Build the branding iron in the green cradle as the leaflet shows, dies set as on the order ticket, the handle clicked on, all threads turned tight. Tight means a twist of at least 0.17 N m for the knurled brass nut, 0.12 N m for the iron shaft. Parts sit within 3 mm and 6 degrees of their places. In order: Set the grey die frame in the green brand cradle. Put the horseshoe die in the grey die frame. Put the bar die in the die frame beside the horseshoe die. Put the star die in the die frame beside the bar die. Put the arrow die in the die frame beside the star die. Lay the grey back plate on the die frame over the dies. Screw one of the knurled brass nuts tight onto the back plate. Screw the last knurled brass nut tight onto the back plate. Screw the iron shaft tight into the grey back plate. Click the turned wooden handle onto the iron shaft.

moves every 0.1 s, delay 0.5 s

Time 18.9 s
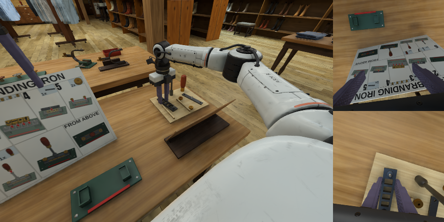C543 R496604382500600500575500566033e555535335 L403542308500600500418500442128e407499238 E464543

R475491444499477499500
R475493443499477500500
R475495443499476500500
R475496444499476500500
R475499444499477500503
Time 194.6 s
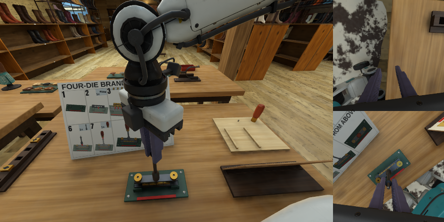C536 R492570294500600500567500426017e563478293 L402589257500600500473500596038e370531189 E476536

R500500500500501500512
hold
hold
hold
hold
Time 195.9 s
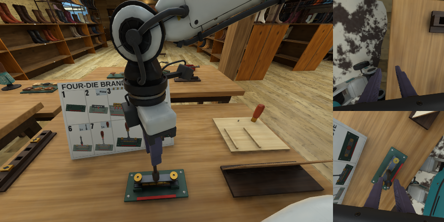C536 R492570294500600500544500410029e562475289 L402589257500600500473500596038e370531189 E476536

R551495531e553536520
R555501534500499499500e552540516
R555502535501498499500e549541509
R555503534
R555504534
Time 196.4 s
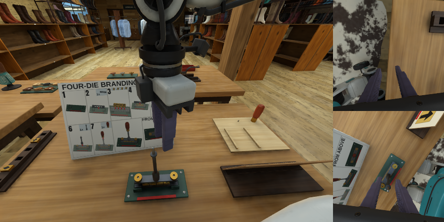C536 R501559300499600500544500410048e572477290 L402589257500600500473500596038e370531189 E476536

R555505534500499499500e533536495
R555505535501498499500e529537495
R555506535501498498500e524531493
R555507534e519525492
R554507534500499499500e515522492
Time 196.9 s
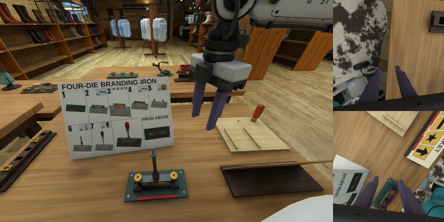C536 R530559318499600500546500411054e600498295 L402589257500600500473500596038e370531189 E476536

R554508534501498499500e512517492
R555508535501498499500
R555508535501498499500
R554510535
R554511535501499498500
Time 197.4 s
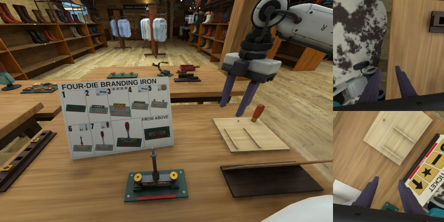C536 R557562334499600500548500412054e615516292 L402589257500600500472500596038e370531189 E476536

R554512535501498498500
R553513535
R552516534502499499500
R547517531502499499500
R536516524
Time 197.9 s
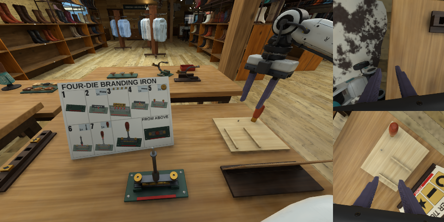C536 R589567354499600499551500414054e619524289 L402589257500600500473500596038e370531189 E476536

R523512517
R511506510
R504502505
hold
hold
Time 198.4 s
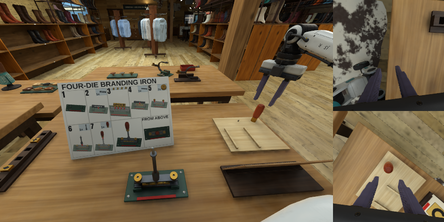C536 R616576370499600499552500415054e614523296 L402589257500600500473500596038e370531189 E476536

hold
hold
R498509501500499500500
R497519501
R498521501
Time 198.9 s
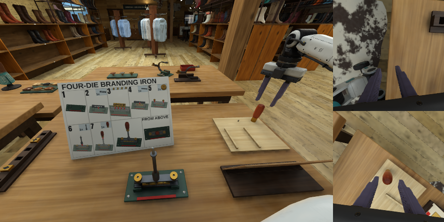C536 R621578373500600500553500415054e610523300 L402589257500600500473500596038e370531189 E476536

R499516500500500500464
R500509500
R500504500
hold
hold
hold
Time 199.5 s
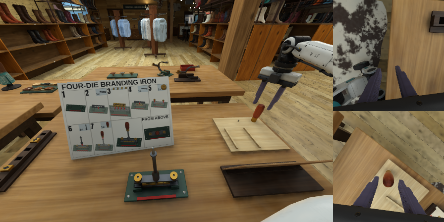C536 R620584373500600500553500415054e611525299 L402589257500600500473500596038e370531189 E476536

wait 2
R499489500
R496478498
R484468490
R470464481
R460465475500499500500
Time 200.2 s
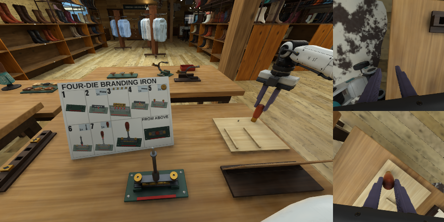C536 R620587373500600500553500415031e612526299 L402589257500600500473500596038e370531189 E476536

R456469471
R453472470499499501500
R452474469498499501500
R451477469498499501500
R450479468499499501500
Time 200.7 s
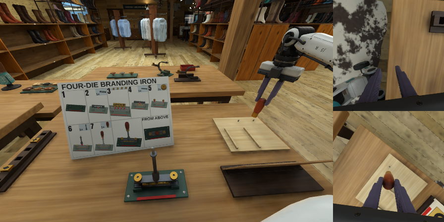C536 R613575369500600501553500415031e614523295 L402589257500600500473500596038e370531189 E476536

R449480468499498501500
R449480468
R449481468e489481505
R448482468499499501500e486478506
R448483467499498501500e483477507
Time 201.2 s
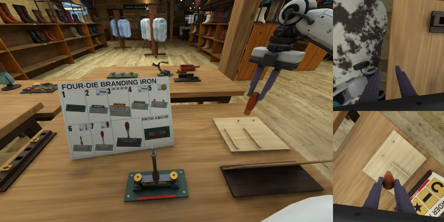C536 R588560354501600501555500416031e618522291 L402589257500600500473500596038e370531189 E476536

R448485467e480476508
R447485467499499501500e476474508
R447486467499499501500e472472508
R447487467499499501500e469472507
R446487467499499501500e466471505
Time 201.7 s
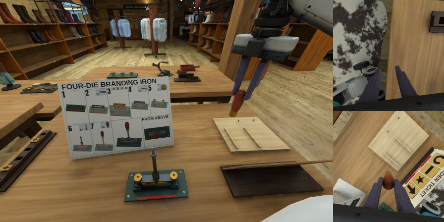C536 R561549337501600501557501418031e613514293 L402589257500600500473500596038e370531189 E476536

R446488467499498501500e462472504
R446489467e460473502
R446491467498499501500e457475500
R446492467499499501500
R448495468499499501500
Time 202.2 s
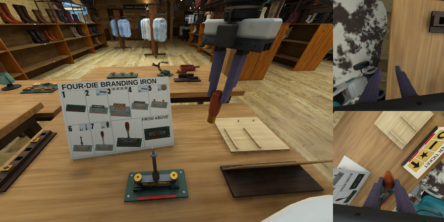C536 R533541320501600501559500419031e600500297 L402589257500600500473500596038e370531189 E476536

R453498470
R465503479
R478506487
R490505494
hold
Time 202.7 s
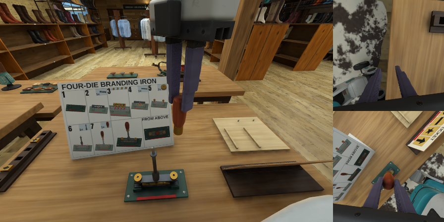C536 R505536302501600501561500420031e577486298 L402589257500600500473500596038e370531189 E476536

hold
hold
R504502503
R508504506
R508506506
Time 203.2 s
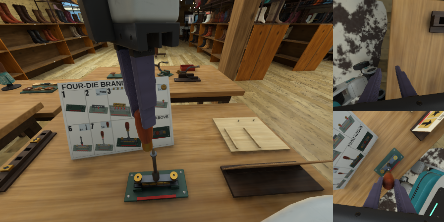C536 R489537292500600500561500421031e563481296 L402589257500600500473500596038e370531189 E476536

R505507504
R502508502
R501508500
R500508500
R500508500
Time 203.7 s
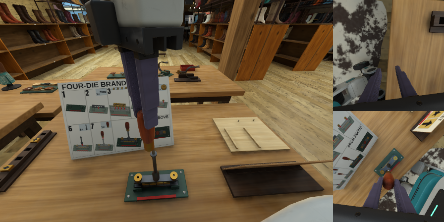C536 R491538293500600500561500421031e565482297 L402589257500600500473500596038e370531189 E476536

R500508500
R500507500
R500504500
hold
hold
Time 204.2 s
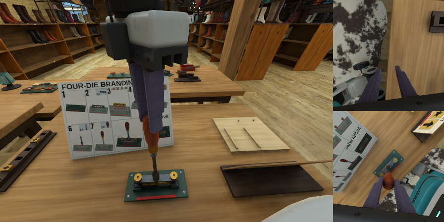C536 R492542294500600500561500421031e566483298 L402589257500600500472500596038e370531189 E476536

R500503500
R500505500
R500506500
R500509500
R500512500
